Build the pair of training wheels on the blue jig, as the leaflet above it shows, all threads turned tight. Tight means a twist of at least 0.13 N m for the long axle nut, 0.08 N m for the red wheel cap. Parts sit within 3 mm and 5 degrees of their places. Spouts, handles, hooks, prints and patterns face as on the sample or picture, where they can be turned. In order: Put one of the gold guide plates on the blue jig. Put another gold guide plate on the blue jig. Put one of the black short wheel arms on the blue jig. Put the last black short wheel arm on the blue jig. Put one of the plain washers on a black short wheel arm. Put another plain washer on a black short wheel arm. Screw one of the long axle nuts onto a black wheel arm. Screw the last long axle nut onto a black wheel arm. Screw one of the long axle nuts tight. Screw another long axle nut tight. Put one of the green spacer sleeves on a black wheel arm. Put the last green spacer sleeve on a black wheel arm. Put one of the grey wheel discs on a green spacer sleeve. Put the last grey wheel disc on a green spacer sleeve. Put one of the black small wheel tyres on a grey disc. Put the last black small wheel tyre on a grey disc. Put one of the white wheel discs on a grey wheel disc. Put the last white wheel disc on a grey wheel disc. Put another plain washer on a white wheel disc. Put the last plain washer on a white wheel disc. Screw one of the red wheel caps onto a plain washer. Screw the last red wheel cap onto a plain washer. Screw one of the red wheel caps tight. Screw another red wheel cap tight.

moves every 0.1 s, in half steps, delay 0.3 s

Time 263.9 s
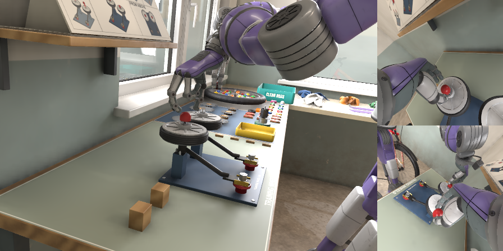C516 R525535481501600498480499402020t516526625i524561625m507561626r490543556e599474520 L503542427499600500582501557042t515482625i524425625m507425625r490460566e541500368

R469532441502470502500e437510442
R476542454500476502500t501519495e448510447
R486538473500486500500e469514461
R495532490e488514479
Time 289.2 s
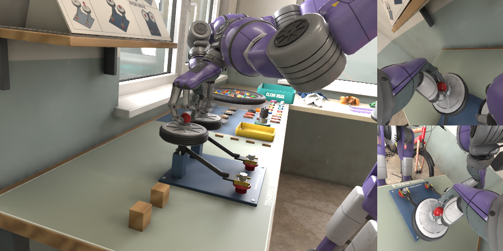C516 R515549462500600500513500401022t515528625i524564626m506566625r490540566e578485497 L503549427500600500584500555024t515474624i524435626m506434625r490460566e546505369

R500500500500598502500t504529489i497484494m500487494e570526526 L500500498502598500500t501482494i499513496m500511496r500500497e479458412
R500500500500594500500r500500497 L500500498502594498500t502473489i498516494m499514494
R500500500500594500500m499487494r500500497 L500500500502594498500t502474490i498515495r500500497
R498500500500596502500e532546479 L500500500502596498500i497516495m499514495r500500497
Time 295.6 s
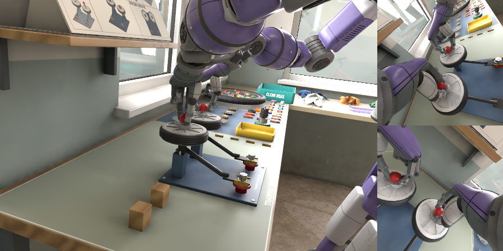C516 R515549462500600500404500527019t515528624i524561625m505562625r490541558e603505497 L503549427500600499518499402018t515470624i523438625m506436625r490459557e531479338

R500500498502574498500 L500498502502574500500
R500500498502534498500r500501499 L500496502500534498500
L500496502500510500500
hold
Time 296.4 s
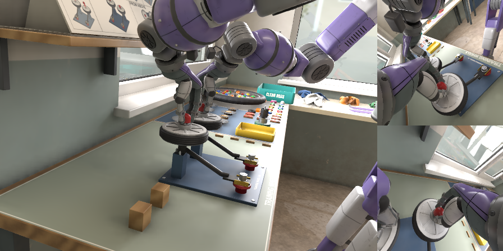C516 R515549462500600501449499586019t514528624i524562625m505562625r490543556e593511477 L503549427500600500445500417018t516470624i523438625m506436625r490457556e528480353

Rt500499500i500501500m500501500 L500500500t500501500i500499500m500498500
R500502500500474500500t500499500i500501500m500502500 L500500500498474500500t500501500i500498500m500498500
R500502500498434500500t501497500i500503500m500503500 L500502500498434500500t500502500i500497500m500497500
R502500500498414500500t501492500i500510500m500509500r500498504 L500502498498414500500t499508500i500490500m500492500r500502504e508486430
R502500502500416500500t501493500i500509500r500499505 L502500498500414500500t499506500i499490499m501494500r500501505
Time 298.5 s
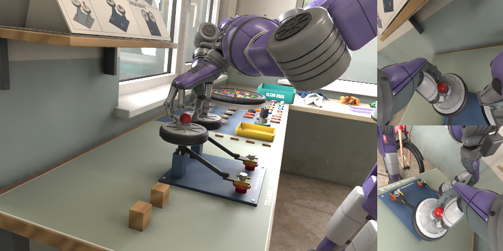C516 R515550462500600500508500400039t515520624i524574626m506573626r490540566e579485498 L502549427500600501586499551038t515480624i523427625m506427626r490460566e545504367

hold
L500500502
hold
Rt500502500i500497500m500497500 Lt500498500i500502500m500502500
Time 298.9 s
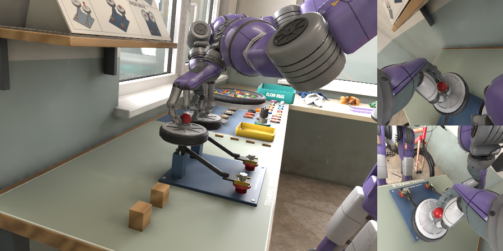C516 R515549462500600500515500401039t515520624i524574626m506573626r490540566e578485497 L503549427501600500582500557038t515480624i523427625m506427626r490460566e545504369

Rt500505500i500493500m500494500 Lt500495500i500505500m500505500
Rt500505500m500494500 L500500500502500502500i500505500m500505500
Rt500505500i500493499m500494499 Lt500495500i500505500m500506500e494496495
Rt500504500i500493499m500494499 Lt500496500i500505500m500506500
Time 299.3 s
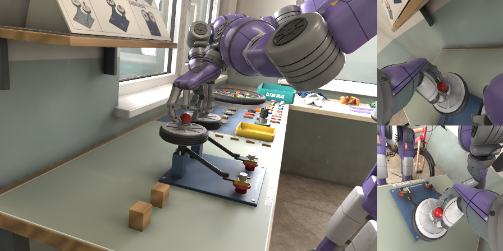C516 R515550462500600500515500401036t515521624i524572626m506572626r490540566e577485497 L503549427501600499582500557036t515479624i523428625m506428626r490460566e545504370

Rt500504500i500494500m500494500 Lt500496500i500505500m500506500
R500498502500504500500t500502500i499500500m500495500 L500500500500504498500t500496500i500505500m500506500
R500500502500536500500t501508498i499497499m500497499 L500500500500536498500t500497499i500502499m500502499
R500502502500576500500t502519495i498491497m499493496r500500497 L500500500500576500500t501486496i499506498m500506497r500500499
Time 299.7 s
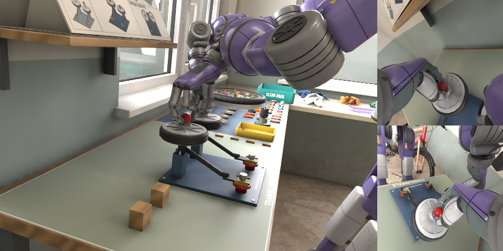C516 R515550462500600500515500401022t515526625i524564626m506564625r490540566e578485497 L503549427500600500582500557023t515473625i524435626m506436626r490460566e545504369

R502500502500598500500t503527490i498486495m499489494e579512561 L502500500500596502500t502475491i498511496m499511494r500500497
R502500500500602500500t503526490i498485495m499488494r500500497 L500500500500600500500t502472490i498513496m499513494
R502500498500596502500t503527490i498483494m500486494r500500497e568520530 L500500500500598500500i498514495r500500497e479458414
R502498498498594502500t504526490e564538507 L500498500502596500500t502473490i498515495r500500497
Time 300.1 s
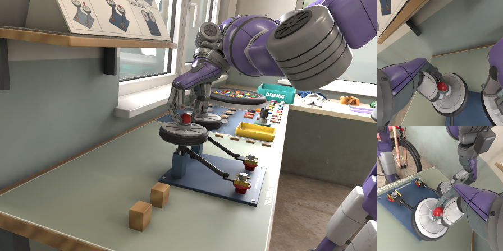C516 R515550463501600501478501403019t515529624i524564625m506563625r490540564e584487502 L503549427500600500597500523020t516472624i524436625m506437625r490459565e543503361

R502500498498596502500r500500497 L500500500502594498500
R502500498500596502500i496485495r500501497 L500500500500594498500r500500497
R500498498500592502500 L500500500500592498500
R500498498500588502500 L500500500502586498500r500499497e465436487
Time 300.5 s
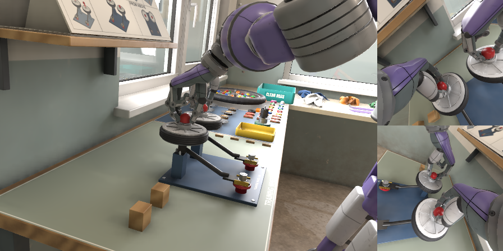C516 R515550463501600501414501449018t513530624i525562625m507562625r490541560e601493509 L503550427500600500583500445019t515471624i523436625m505438625r490459561e538492340

R500498498500580500500t507527490r500501498 L500500500502576500500
R500498498500572500500 L500500500500570500500
R500498498502572500500 L500498500500572500500r500499499
R500498498502570500500 L498498500500570500500
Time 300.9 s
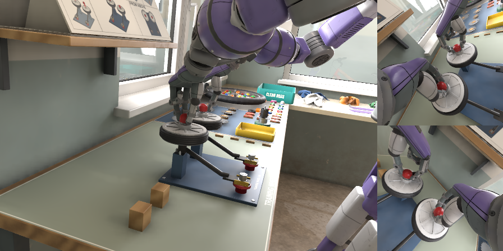C516 R515550463500600500400500510018t513530624i523563625m507562625r490542557e604503501 L503550427500600500535500406019t515471624i523437625m505438625r490459557e532480336

R498498498502576500500 L498500500500574500500
R498500498500588500500e459522420 L500498500500586500500
R498498498500586500500 L500498500500586498500
R498498496502552500500 L500498502502552498500
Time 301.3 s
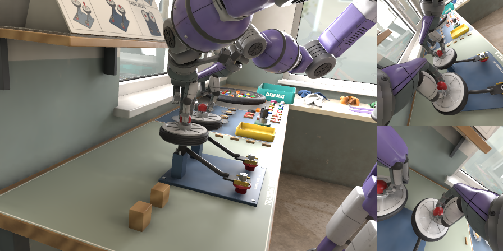C516 R515550463500600500420500559018t515529624i523563626m507561625r490542556e600510487 L503550427500600500482499402019t516470624i523436625m505438625r490458556e529478343

L502498500500516500500
R500498498 L502498500
hold
Rt503518494i499490496m499492496r500501500 Lt501482494i499510497m500508497
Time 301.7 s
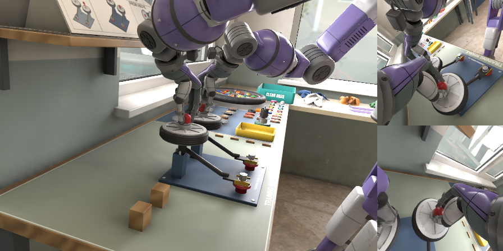C516 R515550463500600500449500586018t515529624i523563626m507562625r490542556e594512477 L503549427500600500445501416019t516471624i523436625m505438625r490458556e527479353

Rt501504499i500498499m500498499r500501500 Lt500496499i500502499m500502499
R498500498t500499500i500501500m500501500r500499500 L500500500t500501500i500499500m500499500
Rt500499500i499501500m500501500r500499500 Lt500501500i500498500m500499500
R500500500500488500500t500499500i499502500m500502500 L500500500500488500500t500501500i500498500m500498500
R500500500500450500500t500498500i500502500m500502500 L500500500500450500500t500502500i500498500m500498500
R500500500500420500500t500494500i500506500m500507500r500499502e537484578 L500502498500420500500t500506500i500494500m500493500r500501502e508488430
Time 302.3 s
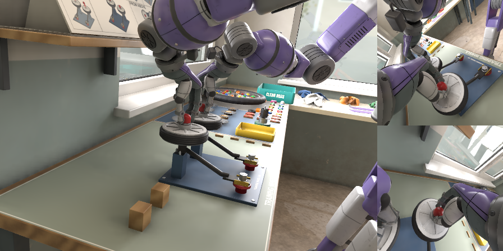C516 R515550462500600501449500586022t515527624i524565626m507563625r490542556e594512477 L503549427500600500445500416022t516473624i524435625m505436625r490458556e527479353

R502500500500414500500t500491500i500507500m500511500r500499505 L502500498500414500500t500507500i500493500m500492500r500501505
R502500500498422500500t501495500i500506500m500508500r500499507 L502498500500422500500t499504500i500495500m501493500r500502506
R500502500498426498500m500503500r500499506 L502500500502426500500m501497500r500501506e517514463
R500500500498426500500t500501500r500499504 L500500500502426500500r500501505e528538472
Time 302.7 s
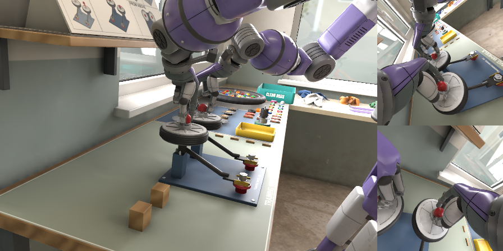C516 R515549462500600501415499553034t514521624i523570626m507571625r490541558e600509489 L503550427500600499490499400034t516478624i524429625m505430625r490459559e529477342

R500498500498424500500t500501500r500500503 L500502498500424500500r500500503
R500498502500420500500 L498498502500420500500
R500502502500412498500 L500500502500412500500
R500502502498406498500 L498500500500406502500
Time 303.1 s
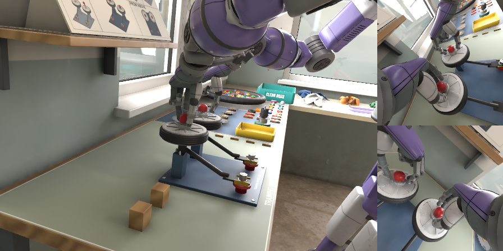C516 R515549462500600501400500500039t515520624i523573626m507574625r490540565e604502502 L503549427500600500544499410038t515480624i524427625m506427625r490460565e533482336

R500500502498404500500e461444529 L498500500500404502500
R500498504498408500500 L498500500500406500500
R498498504498406500500 L498502500498404500500e515542578
R498498500498402500500 L498502500498400500500
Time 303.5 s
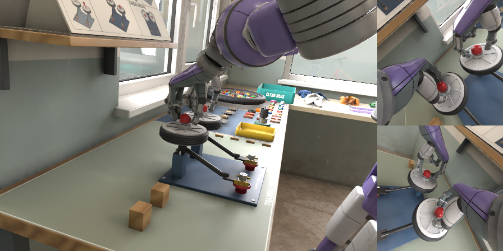C516 R515550462501600502417502444039t515520624i523574626m507574625r490540566e601494508 L503549427500600500586500449038t515480624i524427625m506427625r490460566e538491339

R498498498498398498500 L500502500498398500500
R498498498498400498500 L502502500496400500500e519520602
R500498498498428500500 L504502500496428500500
hold
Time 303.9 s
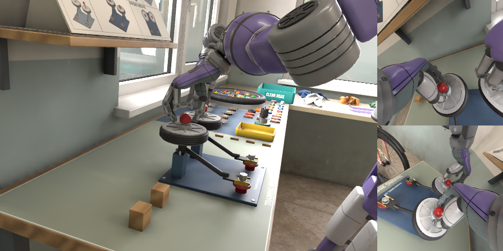C516 R515550463500600501483501401039t515520624i523574626m507574625r490540566e585487503 L502549427500600502596500528038t515480624i524427625m506427625r490460566e543502359

R502500500502494500500 L504502498498494498500
hold
Rt500502500i500498500m500498500 Lt500498500i500502500m500502500
Rt500505500i500495500m500495500 Lt500495500i500505500m500505500
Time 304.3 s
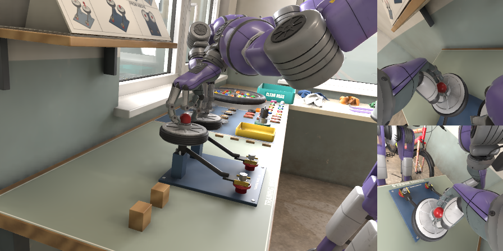C516 R515550462500600500515499401039t515520624i523574626m507574625r490540566e578485497 L502549427500600500582500557038t515480624i524427625m506427625r490460566e545503369

Ri500495500m500495500 Li500505500m500505500
R500500502502500500500t500505500i500494500m500495500 Lt500496500i500505500m500505500
Rt500504500i500494500m500495500 Lt500496500i500505500m500505500
Rt500504500i500494500m500495500 Lt500496500i500505500m500505500
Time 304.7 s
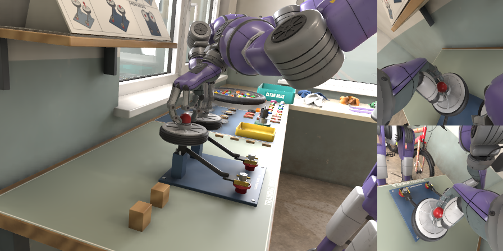C516 R515549462500600500515500401032t515523624i523570626m507570625r490540566e578485497 L503549427500600500582500557031t515476624i524430625m506430625r490460566e545503369

R500502500500502500500t500504500i500494500m500495500 L500500500500502500500t500496500i500505500m500505500
R500502500500534500500t500502499i500497499m500498499 L500500500500534500500t500498499i500502499m500502499
R500502502500576500500t501513496i499493497m499494497r500500498 L500500500500576500500t501487496i499506498m500506497r500500499
R500502502500600500500t502523492i498489496m499490495r500500497 L502500500500598500500t502476492i498510496m499510495r500500497e476476404
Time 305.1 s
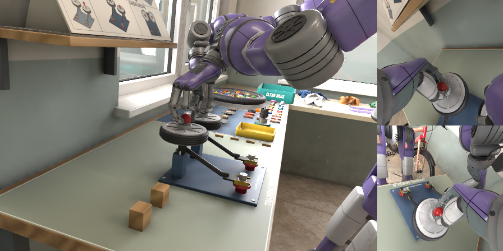C516 R515549462500600501515501401023t515527625i524564626m507565626r490540566e578485497 L503549427500600500582500557023t515473625i524435626m506435626r490460566e544503369

R500500502500602502500t503527490i498486495m499487494 L502500500500600500500t502472490i498513496m499513495
R500500500500598502500r500500497 L500500500500598498500m499513494r500500497
R500500500500590502500i498486495m499487495r500500497 L500500498502592498500i498514495m500514494r500500497
R500500500498590502500e544526502 L500500498502590498500e481450436
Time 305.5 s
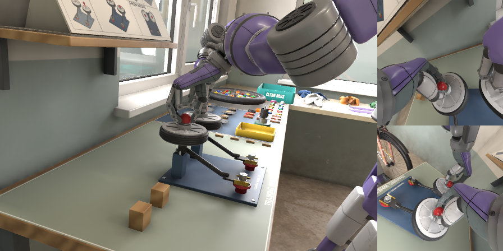C516 R515550462501600502460502408019t516530624i524563625m506564625r490541564e588488505 L503550427500600499600500504019t516470624i523437625m506436625r490460564e542501356

R500500500498592502500r500500497 L500500500500592498500r500500497
R500498500500594502500 L500500500500594498500
R498498500500588502500 L502500500502586498500r500499497e467438483
R498498500500580502500r500501498 L500500498502578498500
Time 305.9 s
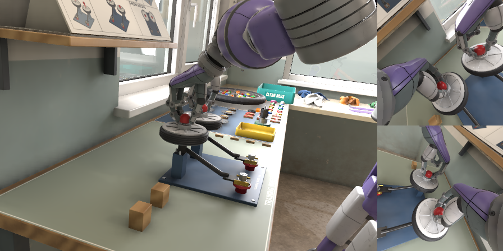C516 R515550462501600501407501462018t516530624i524563625m505564625r490541560e602493509 L503550427500600499574499433019t516470624i524437625m506436625r490460560e537489338

R500498500502572500500 L500500498500570498500
R500498500502572500500 L498498498500570500500i498513496r500499499
R498500500502570500500t502525491r500501499 L498498498500570500500
R498500500502574500500t502522492i497488496m501489495 L498500500500574498500
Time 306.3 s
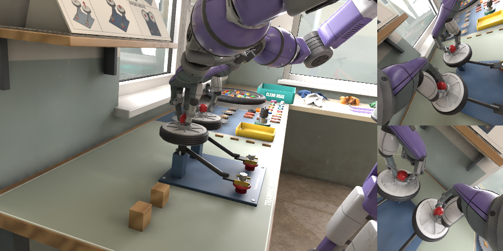C516 R515550462500600500402500522018t515530624i524562625m505564625r490541557e602504499 L503550427500600499523499403019t515470624i524437625m506436625r490459557e530478337

R500498502500586500500t502521493i497489497m501490496r500501499e460520426 L500500500500586498500r500499499
R500498500500586500500t502525491i497487496m500488495 L500498500502586498500
R500500500502554500500t502526490i498486495 L502498502502556500500
R502500500502518498500
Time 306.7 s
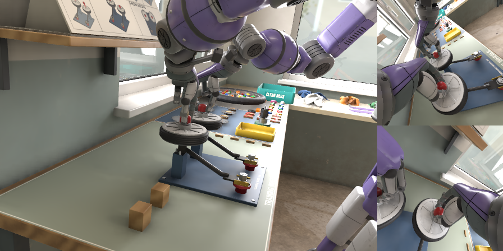C516 R515550462500600500424500565019t515530624i524563625m506564625r490542556e599509489 L503550427500600499476499403019t515470624i524437625m506436625r490458556e529478343

R502498500
hold
R500500500500498500500t502519494i498491497m500491496 Lt501481494i499509497m500510496
Rt501506499i499497499m500497499 L500498500500502500500t500494499i500503499m500503499
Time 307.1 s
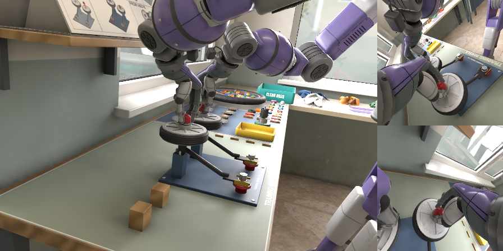C516 R515550462500600501450499586019t515530624i524562625m506564625r490543556e593511478 L503550427500600500445500416019t515470624i524437625m506436625r490457556e528479353

Rt500499500i500501500m500501500 Lt500501500i500499500m500499500
Rt500499500i500501500m500501500 L500500500t500501500i500498500m500499500
R500500500500490500500t500499500i500502500m500502500 L500500500500490500500t500501500i499498500m500498500
R500500500500454500500t500498500i500502500m500502500 L500500500498452500500t500501500i500498500m500498500
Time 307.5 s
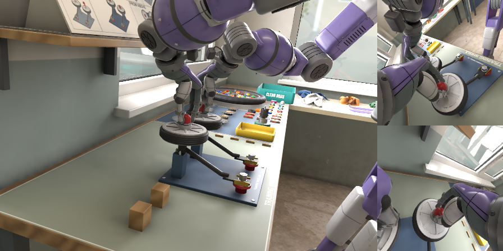C516 R515550462500600501449499586020t515528624i524563625m507564625r490543556e593511478 L503550427500600500445500417021t515472624i524437625m506436625r490457556e528479353

R502500500500420500500t500495500i500507500m500506500r500499502e538484576 L500502498498420500500t500505500i500494500m500494500r500501502e506488430
R502500500500412500500t500492500i500508500m500507500r500499505 L502502498500412500500t500507500i500492500m500493500r500501505
R502500500498422500500t500494500r500499505 L502498500502422500500t500505500i500493500r500501506
R500500500498426500500t501498500r500499506 L502498500502426500500i500497500r500501505e517510463
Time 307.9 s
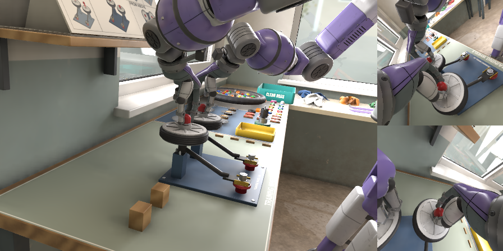C516 R515550462500600501431499572026t515526624i524565625m506567625r490543556e595510482 L503550427500600499466499406025t515474624i524434625m506433626r490457556e528479349

R500500500498426500500r500499505 L500500500500426500500r500501505e524534472
R500498500498424500500r500499504 L500502500500424500500r500501504
R500500500498420498500 L498500500500420500500
R498498502498414498500 L496498502500414502500
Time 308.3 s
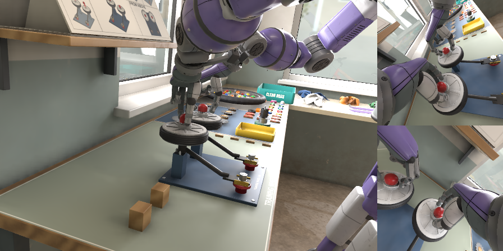C516 R515550462500600501401500515038t515520624i524573625m507573625r490541564e603503500 L503550427501600499529499404038t515479624i524426625m506427626r490459563e532480337

R500500502498406500500 L498500500500406502500
R500500502498408500500e466440527 L498500500500406502500
R498498502498412500500 L498500500498410502500
R496496504498410500500 L500502500498408500500
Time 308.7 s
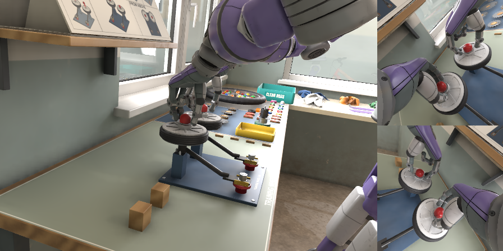C516 R515550462501600501412501452038t515520624i524573625m507574625r490540566e600493509 L503550427501600500581499441038t515480624i524427625m506427626r490460566e537491339

R498500500498406500500 L500504500498406500500e515536584
R498498500498402500500 L500502500498402500500
R498498498500398500500 L500500500498398500500
R500498498500420500500 L504502500496420500500
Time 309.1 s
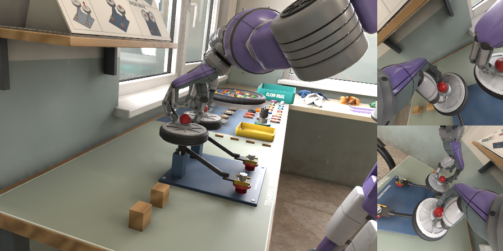C516 R515550463500600501461501408038t515520624i524573625m507574625r490540566e590486507 L503550427500600501600500505038t515480624i524427625m506427626r490460566e541500353

R500498498500458500500 L504502500496458500500
hold
hold
hold
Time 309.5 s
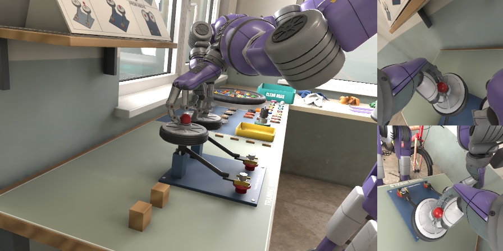C516 R515550462500600500514500401038t515520624i524573625m507574625r490540566e578484498 L503549427500600500583500556038t515480624i524427625m506427626r490460566e544503368

hold
Rt500503500i500497500m500497500 Lt500497500i500503500m500503500
Rt500505500i500495500m500495500 Lt500495500i500505500m500506500
Ri500495500m500495500 L500500500502502498500t500495500i500505500
Rt500504500i500495500m500495500 Lt500495500i500505500m500506500
